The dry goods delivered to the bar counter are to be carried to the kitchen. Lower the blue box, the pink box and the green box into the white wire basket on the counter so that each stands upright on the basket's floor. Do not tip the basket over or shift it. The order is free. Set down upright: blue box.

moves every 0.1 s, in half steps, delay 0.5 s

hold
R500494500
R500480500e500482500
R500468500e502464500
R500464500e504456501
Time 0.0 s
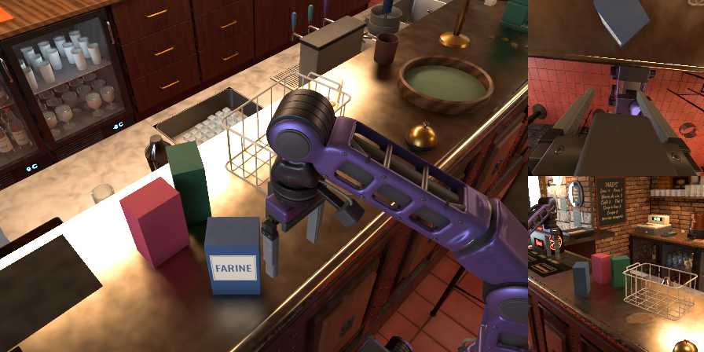C545 R508638350500600500572500570080e581619328

R500472500e502468500
Re500484500
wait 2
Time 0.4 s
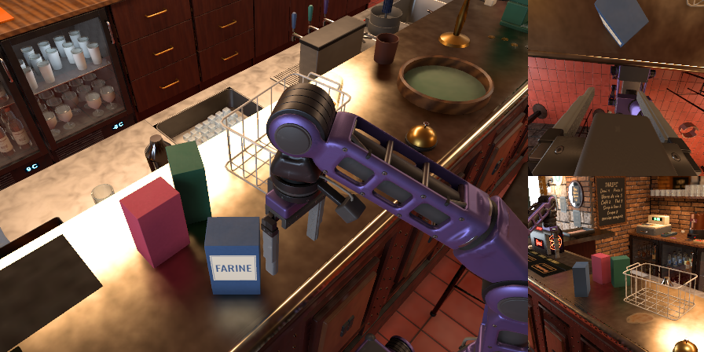C545 R508633350499600500572500570080e580615328

hold
hold
R497502505502496502500
R491506509503492504500
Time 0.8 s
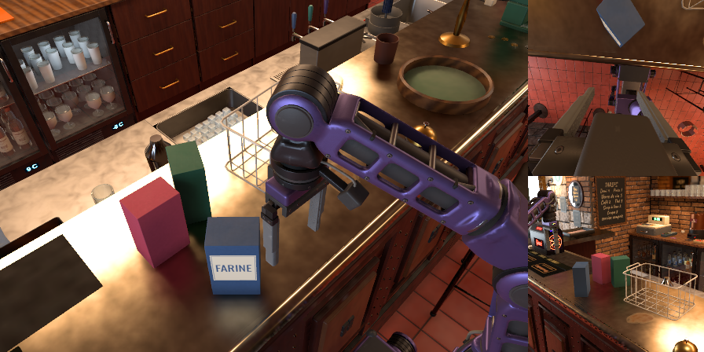C545 R508630350500600500572500570080e581611328

R484512518505486505500
R476518528509480509500
R471524536510474513500
R467526541510472515500
R464526543510470517500
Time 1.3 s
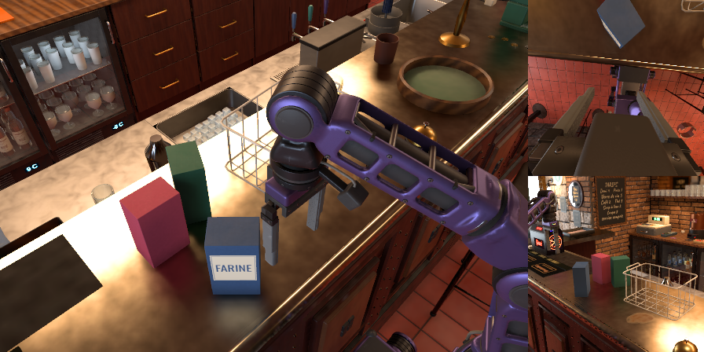C545 R507631351498600501570501572080e581611328

R463526539510468517500
R465526539510470517500
R465526539508470517500
R465528537507470519500
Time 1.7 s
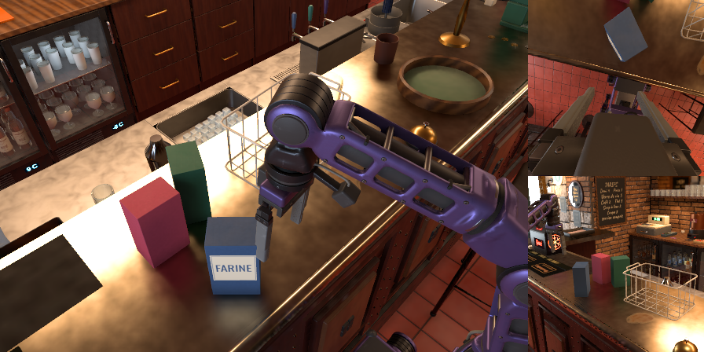C545 R501635358489599506556501583080e583610329

R466528535507470519500
R470526532505470520500
R472526530505472520500
R477526527503474520500
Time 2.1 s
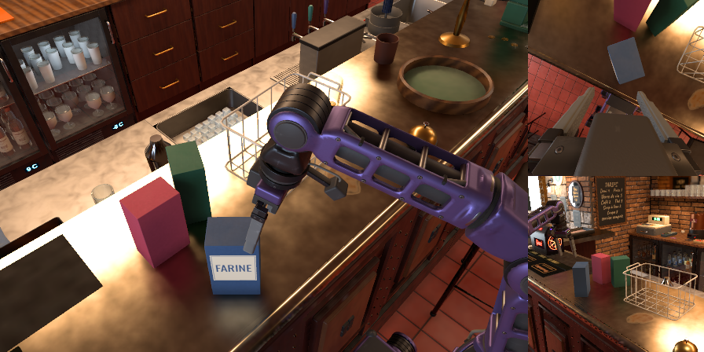C545 R493641367475597509535500594080e586610331

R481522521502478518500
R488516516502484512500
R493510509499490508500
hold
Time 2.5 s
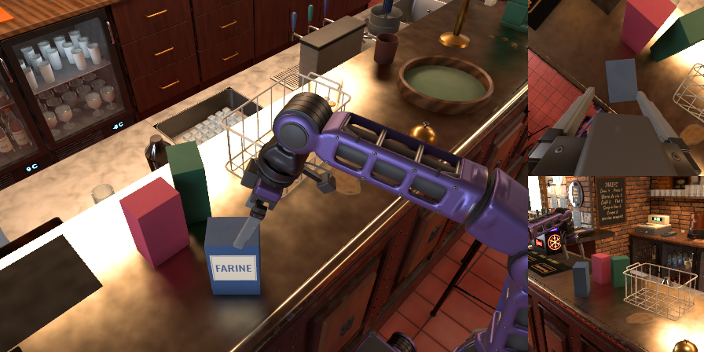C545 R486647374460592505513500599080e588610332

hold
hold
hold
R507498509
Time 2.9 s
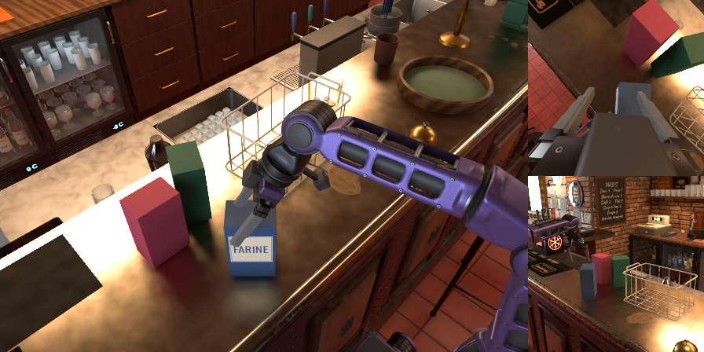C545 R483651377451587500501500600080e589609333

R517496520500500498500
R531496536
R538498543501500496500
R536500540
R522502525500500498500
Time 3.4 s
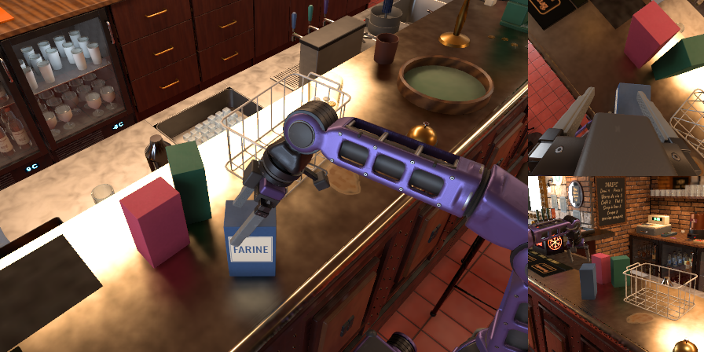C545 R484651378451587500500500600080e590609334

R512502513
hold
hold
hold
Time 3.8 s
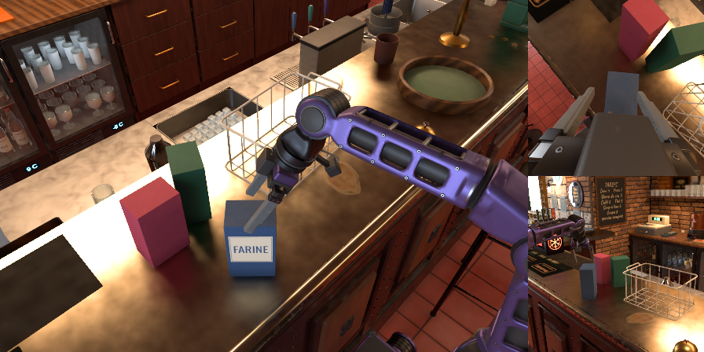C545 R491650386453588500500500600080e590609335

R498510502
R494522503
R488538504
R484550502
R482550502
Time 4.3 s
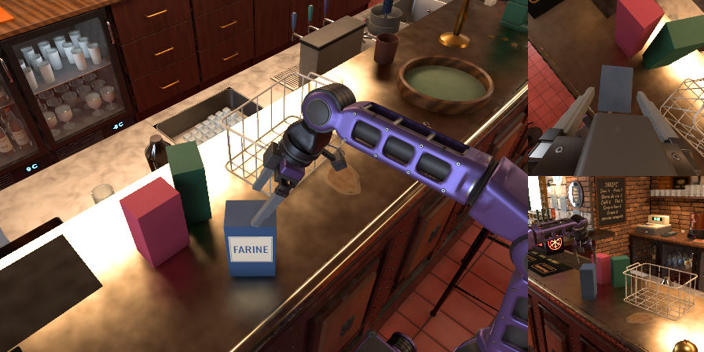C545 R492651388453588500500500600080e591609335

R486542500
R490534499
R492524501
R494516501
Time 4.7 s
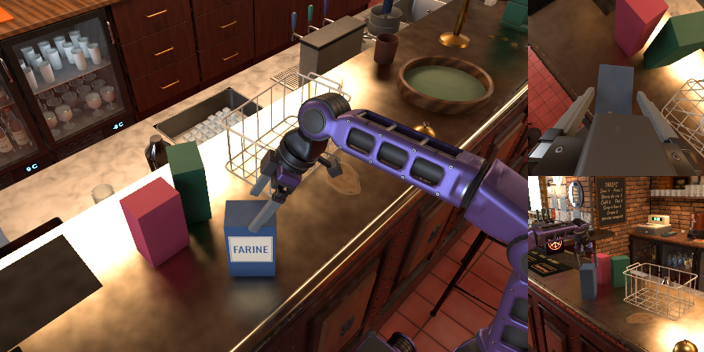C545 R490658388453588500500500600080e589610335

R496510501
R498504500
hold
R500500500
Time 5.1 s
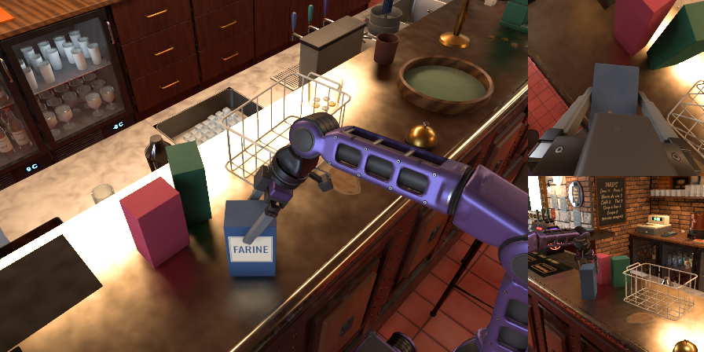C545 R487666388453588500500500600080e586610334

R500500500500500500478
hold
hold
hold
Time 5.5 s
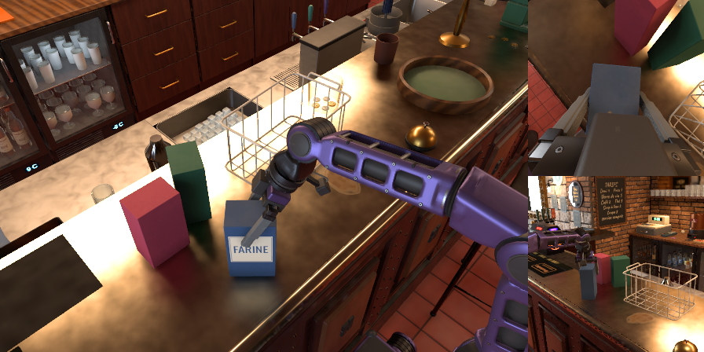C545 R487667389453588500500500600080e586610334

hold
hold
R500488502
R503474504
R506444513502504500500
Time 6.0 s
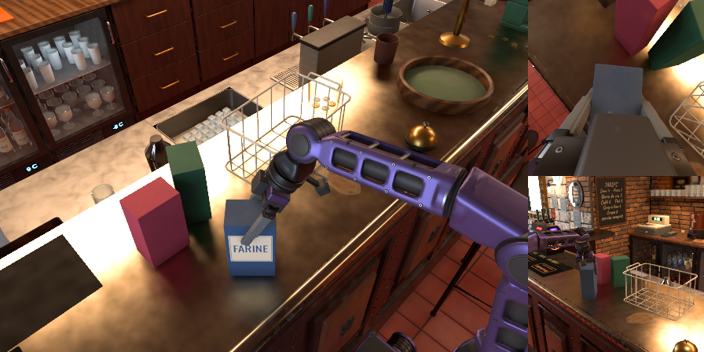C545 R487667388453588500500500600070e586610334

R513422524500510500500
R524406539500516502500
R529404553500520502500e482504500
R535406562502522502500
R533414564502524502500
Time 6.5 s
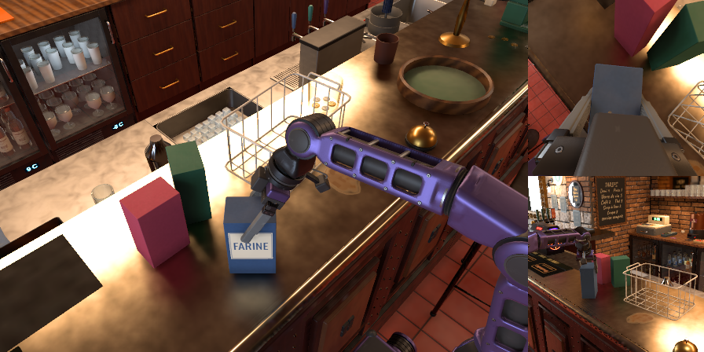C545 R487662389454589500501500600070e585610334

R538416572500526502500
R536418572500526502500
R530430569503524504500
R527442561505520503500
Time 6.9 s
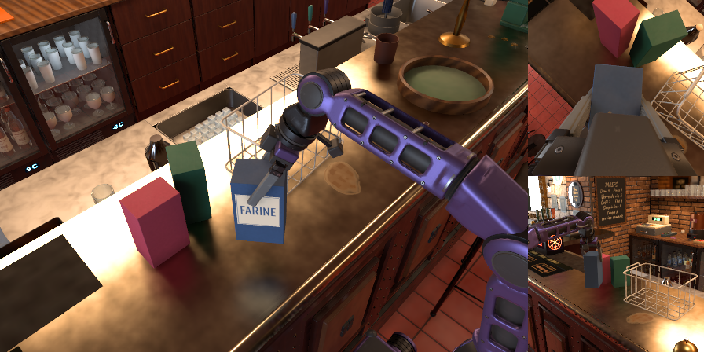C545 R493644400455589506515500599070e581611335

R520458546503514504500
R510476529502508502500
R506486513502504502500
hold
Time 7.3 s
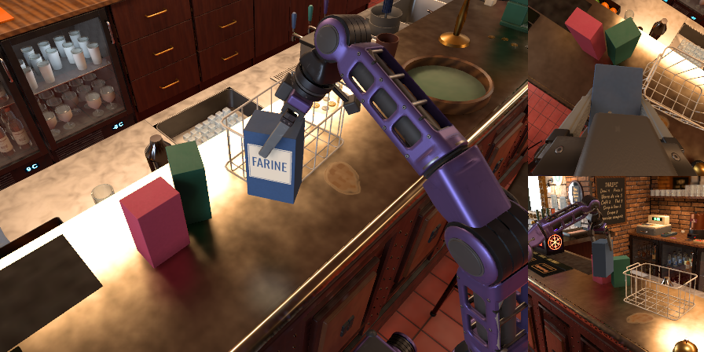C545 R500627415456589515533501594070e571615342

hold
hold
hold
hold
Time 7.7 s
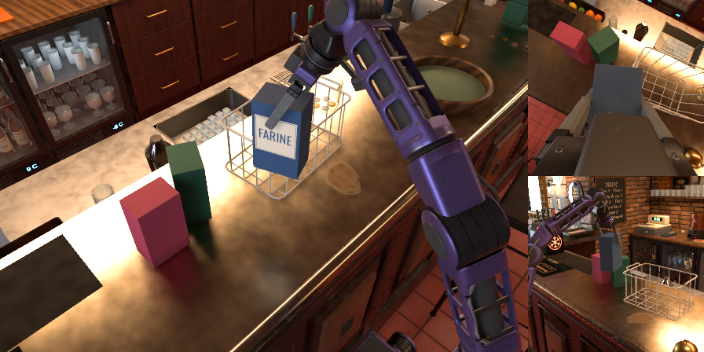C545 R503622423456588519540500592070e568617349

R504496497
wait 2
R502494498
hold
R502494500
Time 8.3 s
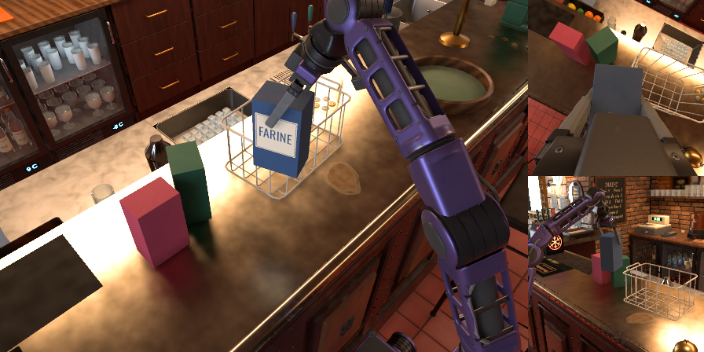C545 R503622423456588520540500592070e568617348

R506490511500504502500
R507486525501506504500
R509482553505512507500
R511480577508516511500
R510488600508520513500
R504500606510520515500
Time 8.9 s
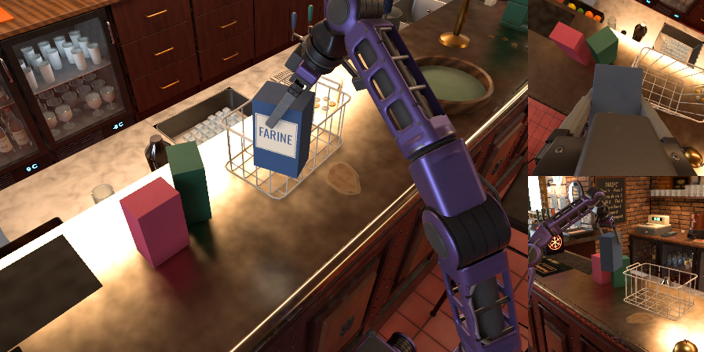C545 R503622423456588520540500591070e568617349

R493524594508516511500
R487544568503512504500
R482568549495506495500e470530528
R480586533492502487500e463534525
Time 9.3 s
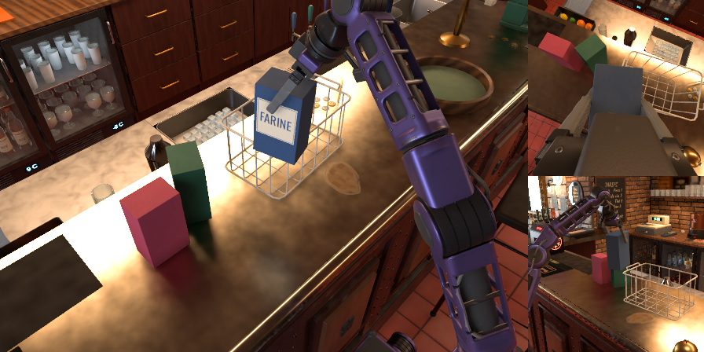C545 R505619436453584527549500587070e566621360

R479596521490500485500e466528515
R480596513490500487500e470522504
R487588506492500489500
R492578501495498493500
